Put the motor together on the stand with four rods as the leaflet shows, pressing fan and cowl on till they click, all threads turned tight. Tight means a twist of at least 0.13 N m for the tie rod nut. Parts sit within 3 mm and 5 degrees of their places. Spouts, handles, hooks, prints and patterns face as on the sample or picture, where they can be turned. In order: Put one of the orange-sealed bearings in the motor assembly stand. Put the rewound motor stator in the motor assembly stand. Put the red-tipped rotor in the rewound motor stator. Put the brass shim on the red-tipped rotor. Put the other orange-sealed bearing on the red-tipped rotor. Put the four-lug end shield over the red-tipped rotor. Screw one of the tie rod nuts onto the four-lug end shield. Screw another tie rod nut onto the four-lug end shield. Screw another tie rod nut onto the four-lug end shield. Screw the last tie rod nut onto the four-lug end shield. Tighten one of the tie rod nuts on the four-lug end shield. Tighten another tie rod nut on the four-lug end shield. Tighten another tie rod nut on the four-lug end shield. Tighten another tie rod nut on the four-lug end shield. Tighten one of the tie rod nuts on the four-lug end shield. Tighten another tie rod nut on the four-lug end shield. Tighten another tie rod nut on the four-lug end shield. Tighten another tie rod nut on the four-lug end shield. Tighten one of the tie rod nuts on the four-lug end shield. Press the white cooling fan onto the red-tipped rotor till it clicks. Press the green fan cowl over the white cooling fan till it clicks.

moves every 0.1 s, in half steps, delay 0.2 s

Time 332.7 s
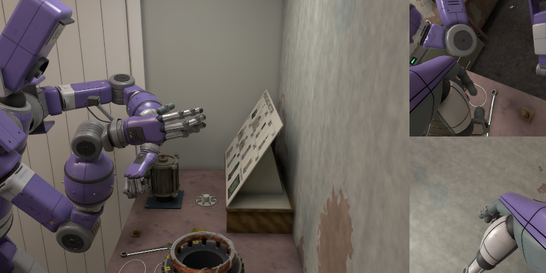C522 R485572464579482559558490419096t515488623i521606624m504606625r487607622e414655472 L447659516511599487554505584012t518472607i517434608m507457574r490459566e422594602

L497538387490488495500e532520417
L499538388490488495500e528520413
L496538391492488497500
L496534399493490496500
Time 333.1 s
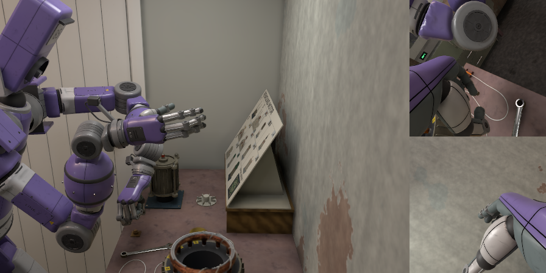C522 R485572464579483559558490419096t515488623i521606624m504606625r487607622e414655472 L446666492515597483547509588012t518472607i517434608m507457574r490459566e430598586

L498528416493492496500
L500522436493494496500
L500520445494494497500e501506449
L500518453496494498500
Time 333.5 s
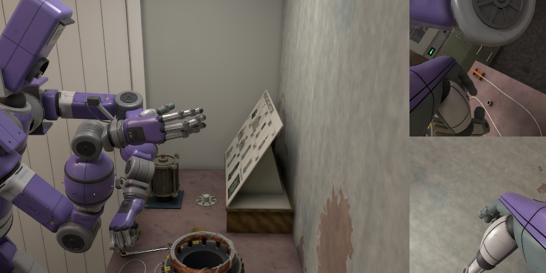C522 R485572464579482559558490419096t515488623i521606624m504606625r487607622e414655472 L445673471518596479540512591012t518472607i517434608m507457574r490459566e433602568

L499510470
hold
hold
hold
